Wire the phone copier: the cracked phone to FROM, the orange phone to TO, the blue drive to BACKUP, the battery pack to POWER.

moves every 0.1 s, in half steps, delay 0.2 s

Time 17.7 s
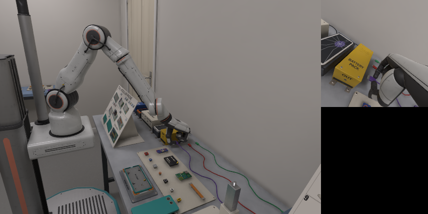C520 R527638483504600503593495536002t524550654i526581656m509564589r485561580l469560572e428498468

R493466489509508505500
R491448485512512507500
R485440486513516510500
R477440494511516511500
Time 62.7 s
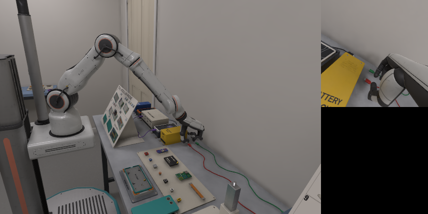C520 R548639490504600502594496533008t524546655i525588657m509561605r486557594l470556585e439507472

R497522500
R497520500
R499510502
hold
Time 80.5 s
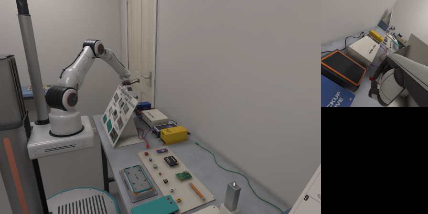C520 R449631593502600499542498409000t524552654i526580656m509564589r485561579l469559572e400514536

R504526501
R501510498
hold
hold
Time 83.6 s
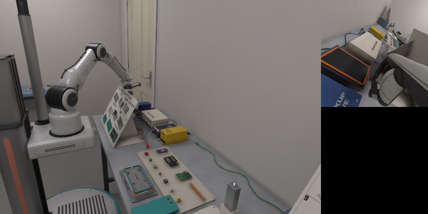C520 R450637593502600499539499408000t524552654i526580656m509564589r485561579l469559572e402519539

R501498498500504500500
R503498500498506499500
R506498499
R506498499
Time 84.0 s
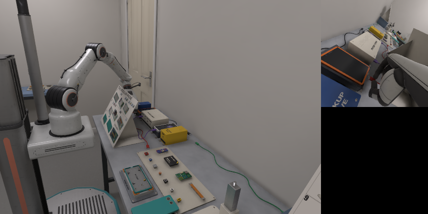C520 R450637593502600499538499408000t524552654i526580656m509564589r485561579l469559572e402519540

R506498499
R506498502
R506498502
R507498501
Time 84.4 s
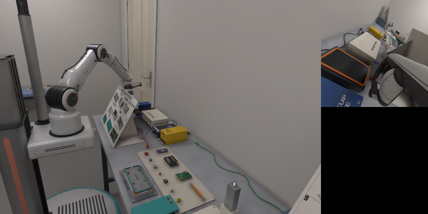C520 R451637593502600498537498407000t524552654i526580656m509564589r485561579l469559572e403520540

hold
hold
hold
R497496498
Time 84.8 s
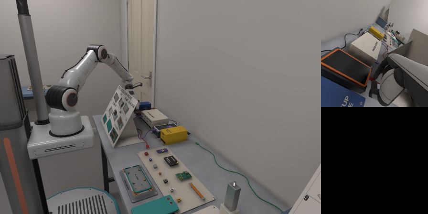C520 R452638594502600498537498407000t524552654i526580656m509564589r485561579l469559572e404521541

R494496495
R492498494
R491498493
R488498493
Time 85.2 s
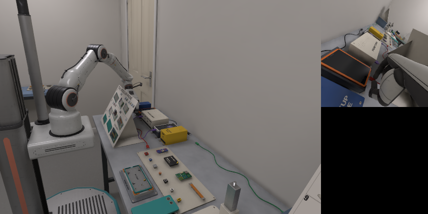C520 R452637594502600498537498407000t524552654i526580656m509564589r485561579l469559572e403520540

R488498493
R492498494
hold
hold
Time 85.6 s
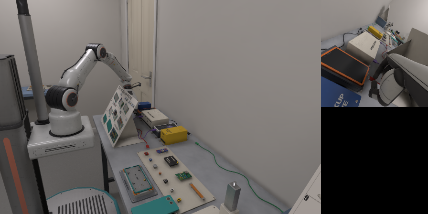C520 R449637592502600498537498407000t524552654i526580656m509564589r485561579l469559572e402519540

R502496501502504501500
R502494504
R505494504500502503500
R506496502
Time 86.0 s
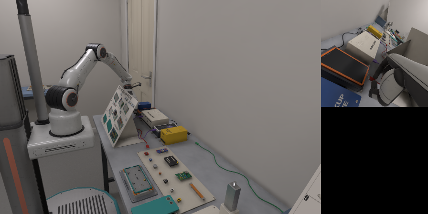C520 R449637593502600499536498407000t524552654i526580656m509564589r485561579l469559572e403519540

R507498501
R506498499501500498500
R507498501
R507498501
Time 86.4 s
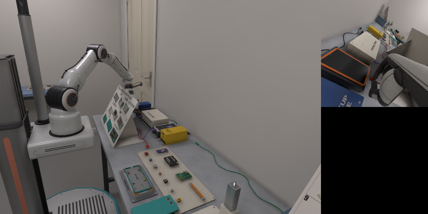C520 R451637594501600499535499406000t524552654i526580656m509564589r485561579l469559572e404520540

hold
hold
R498496499
R497496498
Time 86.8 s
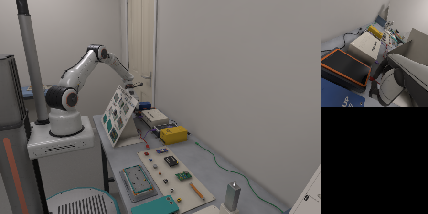C520 R452637594501600499535499406000t524552654i526580656m509564589r485561579l469559572e404521540

R494496495
R489498494
R488498493
R488498493
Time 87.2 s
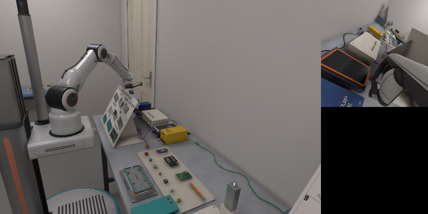C520 R451637594501600499535499406000t524552654i526580656m509564589r485561579l469559572e404520540

R492498494
hold
hold
hold
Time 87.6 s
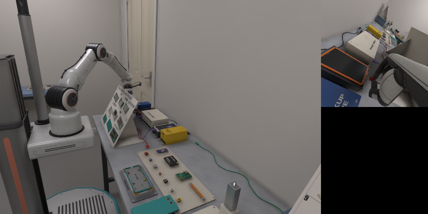C520 R449637593501600499535499406000t524552654i526580656m509564589r485561579l469559572e403519540

R502502497500502500500
R507506495
R507506498
R506500499
R507498501
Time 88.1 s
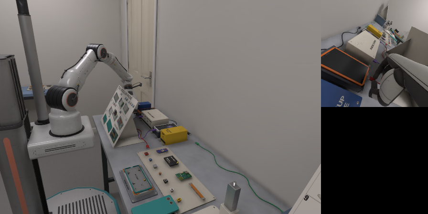C520 R450638593501600499534499406000t524552654i526580656m509564589r485561579l469559572e403520540

R507496501500500500500
R506498502
R506498502
hold
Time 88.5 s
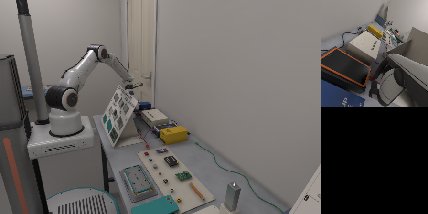C520 R452638593501600499534498406000t524552654i526580656m509564589r485561579l469559572e404521540

hold
Rt503512494i503488493
Rt504520490i504482489l500500501
Rt504521489i504480488
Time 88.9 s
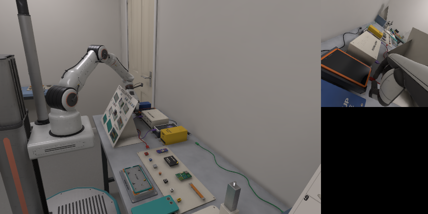C520 R452638594501600499534498406000t523552654i526580656m509564589r485561579l469559572e404521541

Rt504523488i504479487
R503498500500502500500l501500500
R504498501498506499500i505478487
R506498502498506499500
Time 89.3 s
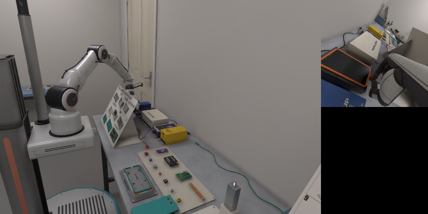C520 R452638594501600499534498406000t523552654i526580656m509564589r485561580l468559573e404521541

R508498503500506500500
R509496505500506500500
R511496506498506499500
R512498507500504497500
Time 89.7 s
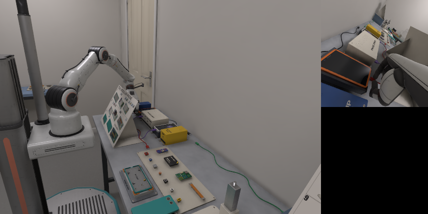C520 R452638594501600498529497404000t522553654i526580657m509564589r485561579l469559572e405523542

R514496508501504498500
R512496504500502500500
R509498502t507521489i505477484
R508498499
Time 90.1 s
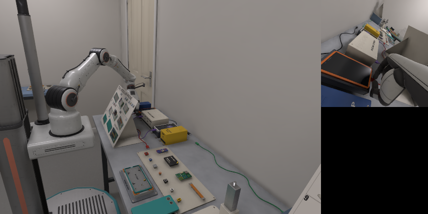C520 R454638595502600497525496403000t521553654i526581658m509564589r485561579l469559572e406526543

R508496499498500499500
R508498499
hold
Rt508522487
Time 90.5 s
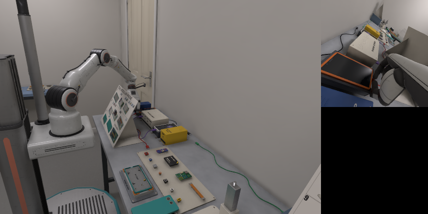C520 R455638595502600496526495403000t521553655i527580657m509564589r485561579l469559572e407527544

hold
Rt506517491i503483489
R503498500t502506498i501494497
Rt500499500i500501500l500500501
Rl500500501
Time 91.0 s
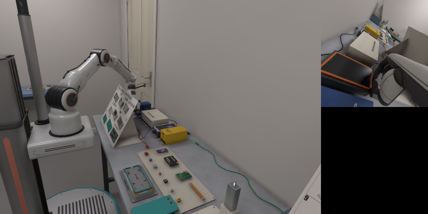C520 R455638595502600496526495403000t522553655i527580657m509564589r485561579l469559572e407527544

R500496497t500497500i499502500l501500500
R489482491502494501500t501496500i499503500l501500500
R474470485504488501500t501493500i499506500m500499502r500499502l501499501
R459468478504486501500t502495500i499506500m500499508r500500505l500499502
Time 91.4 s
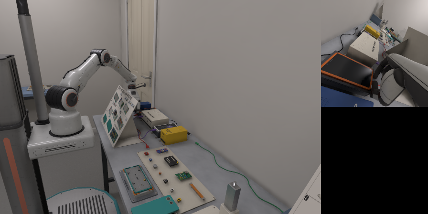C520 R455638595502600496526495404000t521551655i526581657m509564589r485561579l468559573e407527544

R448476475504486501500t502497500m500497510r500499506l501498504
R454482477503488502500t502499500m500499510r501495507l501497508
R464486482502492501500m500500508r501496506l501499505
R482492491r500499506l500500504
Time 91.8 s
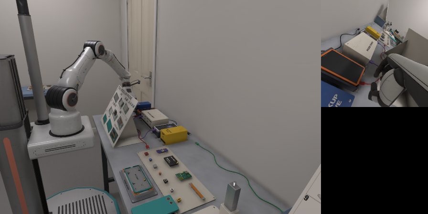C520 R446632591502600500537500407008t523546654i525588657m509561598r485560585l469557576e401515537

R494496495i500499499r500501505l501500502
R500498497499500502500m499500501r500500503l501500502
Rr500500502l501500502
R501500498m500500501l500500502
